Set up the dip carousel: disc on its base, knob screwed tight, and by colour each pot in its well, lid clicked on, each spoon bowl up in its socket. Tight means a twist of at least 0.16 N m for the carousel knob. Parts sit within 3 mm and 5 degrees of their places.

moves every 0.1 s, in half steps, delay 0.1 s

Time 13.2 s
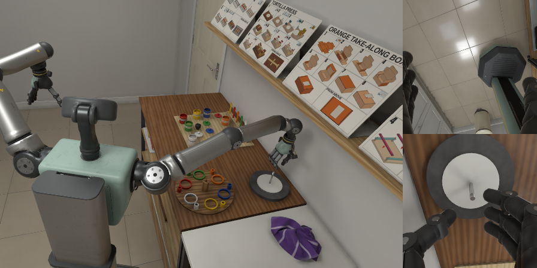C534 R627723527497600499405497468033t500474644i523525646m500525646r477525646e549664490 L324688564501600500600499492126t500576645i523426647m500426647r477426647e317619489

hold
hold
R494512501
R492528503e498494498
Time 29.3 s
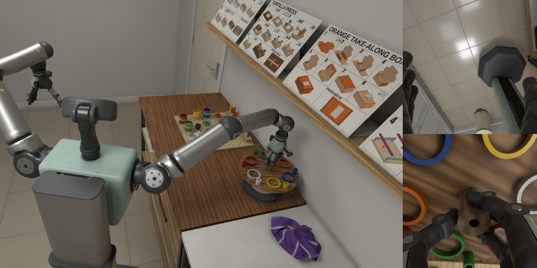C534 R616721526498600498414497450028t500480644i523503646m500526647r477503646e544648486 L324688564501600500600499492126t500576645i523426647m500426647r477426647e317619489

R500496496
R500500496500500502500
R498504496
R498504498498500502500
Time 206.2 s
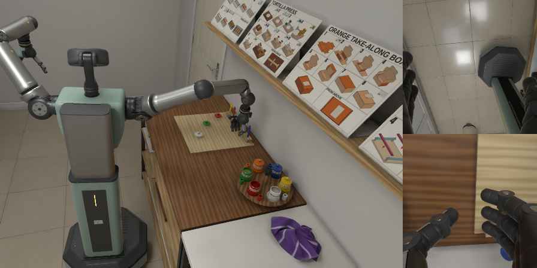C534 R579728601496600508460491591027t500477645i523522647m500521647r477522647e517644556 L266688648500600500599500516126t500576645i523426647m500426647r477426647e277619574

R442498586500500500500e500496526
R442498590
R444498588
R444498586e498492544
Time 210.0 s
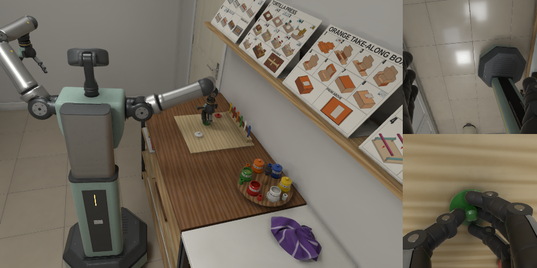C534 R539758666497600506459493591012t500486644i523504644m500516647r477503645e522659594 L266688648500600500599499516126t500576645i523426647m500426647r477426647e277619574

R499456494
R506434477
R516428452
R527446425
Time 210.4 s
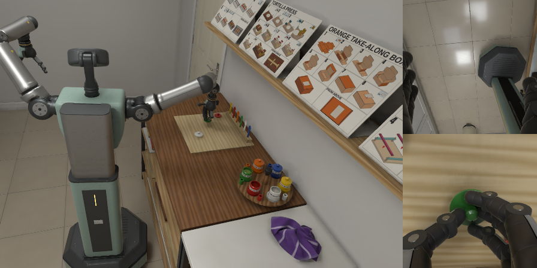C534 R540748663497600506459493591012t500486644i523504645m500516647r477503644e520654591 L266688648501600500599499516126t500576645i523426647m500426647r477426647e277619574

R535472404e499470426
R539486396
R538488394
R539490396
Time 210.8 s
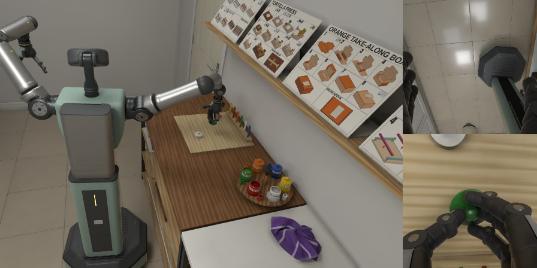C534 R548742642497600507459493591012t500486644i523504645m500516647r477503644e520647574 L266687648501600500599499516126t500576645i523426647m500426647r477426647e277619574

R539488396
R539488396
R537488396498500498500
R539488396
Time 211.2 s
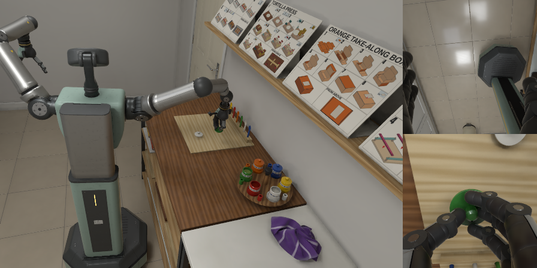C534 R556741620497600506459493591012t500486644i523503645m500516647r477503644e517642559 L266688648501600500599499516126t500576645i523426647m500426647r477426647e277619574

R539488396
R539488398
R539488398
R539488398
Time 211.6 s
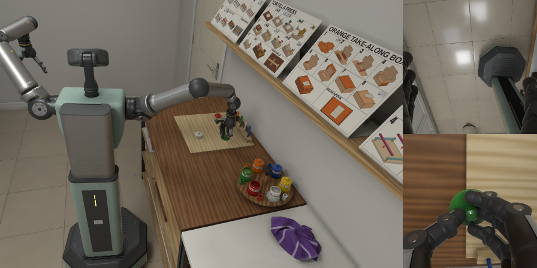C534 R565738598497600506459494591012t500486644i523503645m500516647r477503644e512639548 L266688648501600500599499516126t500576645i523426647m500426647r477426647e277619574

R539488396
R539490396
R539490396
R539490396
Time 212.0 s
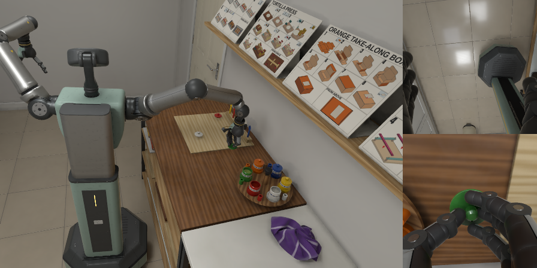C534 R574737575497600506459493591012t500486644i523503645m500516647r477503644e509637542 L266688648501600500599499516126t500576645i523426647m500426647r477426647e277619574

R539488396
R537488398
R537490396
R537490398t500506498m500490497
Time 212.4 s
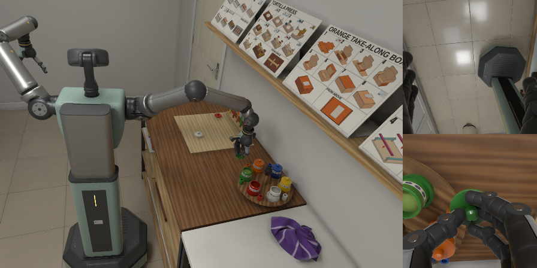C534 R582735553497600506459493591012t500487644i523503645m500516647r477503644e508638539 L266688648501600500599499516126t500576645i523426647m500426647r477426647e277619574

R536490406
R527492427
R517494446
R507496471
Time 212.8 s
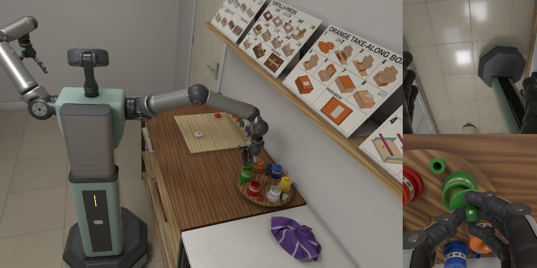C534 R589733535497600506459493591012t500486644i523503645m500516647r477503644e512643540 L266687648501600500599499516126t500576645i523426647m500426647r477426647e277619574

hold
R498498498500500498500
hold
hold
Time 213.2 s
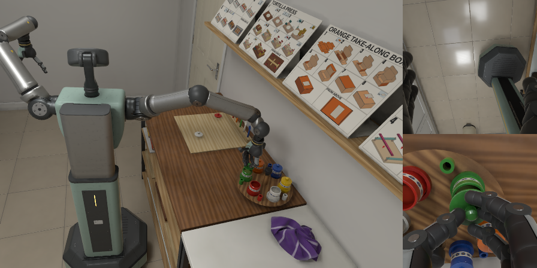C534 R590733533498600506459493591012t500486644i523503645m500516647r477503644e512644540 L266688648501600500599499516126t500576645i523426647m500426647r477426647e277619574

R498512498
R500524496502500502500
R500524496
R500518496
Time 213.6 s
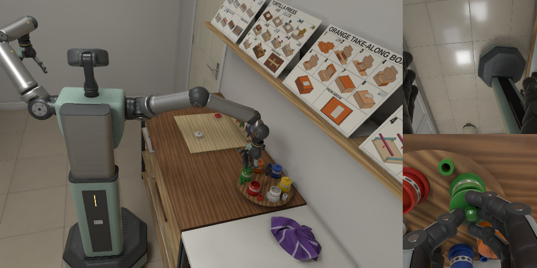C534 R590737532497600507459492591012t500486644i523503645m500516647r477503644e513646539 L266688648501600500599499516126t500576645i523426647m500426647r477426647e277619574

R498514498
R496512498
R498510498
R498512498
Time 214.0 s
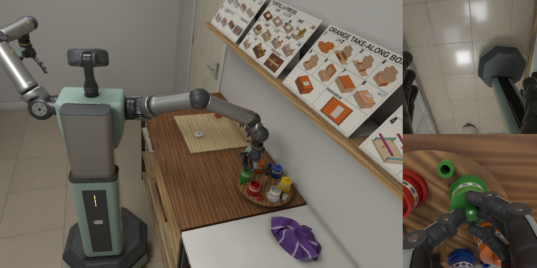C534 R590740532497600507459492591012t500486644i523503645m500516647r477503644e514647539 L266688648501600500599499516126t500576645i523426647m500426647r477426647e277619574

R498514500
R498516500
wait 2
R498510500
R498502500
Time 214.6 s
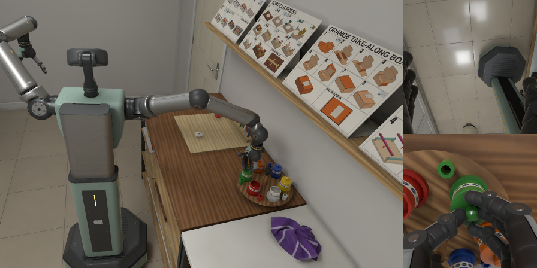C534 R590740532498600507459493591012t500487644i523503645m500516647r477503644e514648538 L265688648501600500599499516126t500576645i523426647m500426647r477426647e277619574

R498494500m500489496
R498490500
R498490498
R498490498
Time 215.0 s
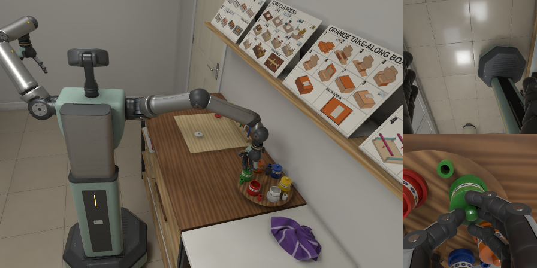C534 R590739532497600507459492591012t500486644i523503645m500516647r477503644e514647539 L266687648500600500599500516126t500576645i523426647m500426647r477426647e277619574

hold
R498496498
hold
hold
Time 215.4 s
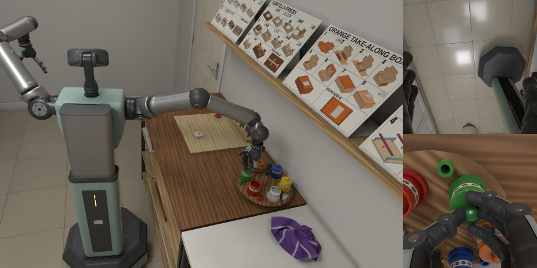C534 R590738532497600507459492591012t500486644i523503645m500516647r477503644e514647539 L266688648500600500599499516126t500576645i523426647m500426647r477426647e277619574

hold
R498500498
R498504498t500505498m500492497
R498504498t500502499m500497499
Rt500499500m500501500
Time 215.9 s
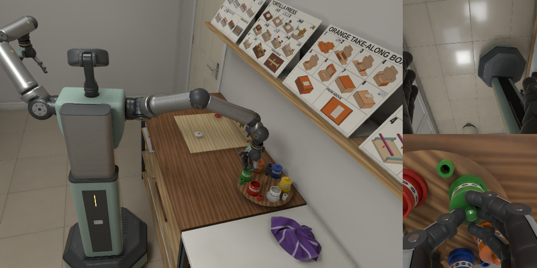C534 R590739532497600507459492591012t500486644i523503645m500516647r477503644e514647539 L266688648500600500599500516126t500576645i523426647m500426647r477426647e277619574

Ri500501500r500501500
Rt500499500i500502500m500501500r500502500
R498496498t500499500m500501500
R498490498t500497500i500504500m500503500r500504500
R498474498t500492500i500510501m500506500r500510501
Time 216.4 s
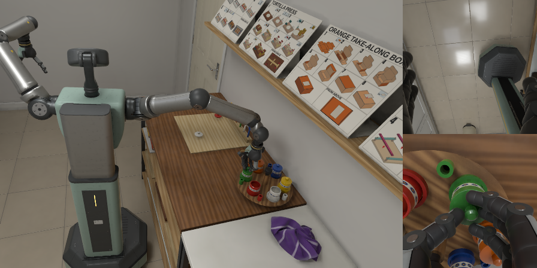C534 R590739532497600507459492591016t500484645i523505645m500518647r477504644e514647539 L266688648500600500599500516126t500576645i523426647m500426647r477426647e277619574

R500460496t500491500i500515501m500507499r500516501
R501462488500496498500i500513501m500504499r500514501
R504470476498488498500t500500501i500506501m500498499r500506501
R510482455498480498500t500499500i500505501m500501500r500505501
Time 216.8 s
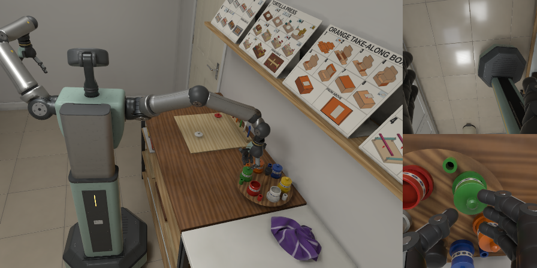C534 R591732531498600507457493590030t500476645i523519646m500524646r477519645e513644540 L266688648500600500599500516126t500576645i523426647m500426647r477426647e277619574

R514490438498472498500t500495500i500507501m500504500r500507501
R515498428496468498500t500491500i500510501m500509501r500510501
R517504428496468498500t500489500i500511500m500511500r500511500
R514520436496468498500t500488500i500511500m500511500r500512500
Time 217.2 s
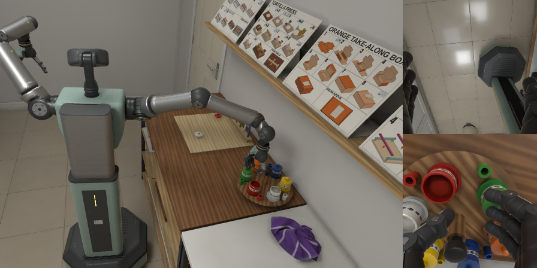C534 R594731518497600504439496579040t500471645i523527647m500529647r477527647e515647541 L266688648501600500599499516126t500576645i523426647m500426647r477426647e277619574

R511534445496470498500t500488500i500511500m500511500r500512500
R507538463498480498500t500490500i500509500m500508500r500509500
R503534484498490498500t500494500
R499518494m500502500
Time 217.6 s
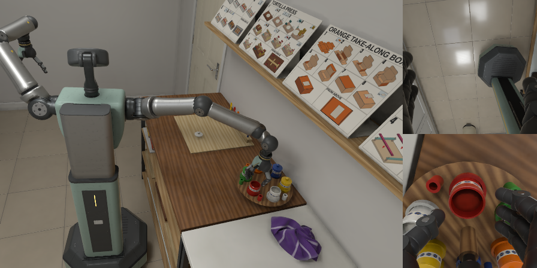C534 R596738508497600502425497566064t500459645i523539647m500541647r477540647e518656539 L266687648501600500599499516126t500576645i523426647m500426647r477426647e277619574

hold
Ri500501500r500501500
hold
R500500498
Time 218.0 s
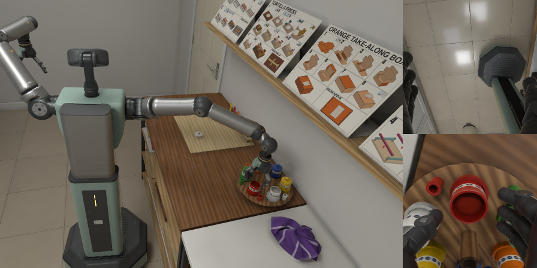C534 R596739508498600501425498566066t500457645i523541647m500542647r477541647e519657539 L266688648501600500599499516126t500576645i523426647m500426647r477426647e277619574

R500510500
R500520500
R500526500
R498528500t500502500i500498500m500498500r500498500
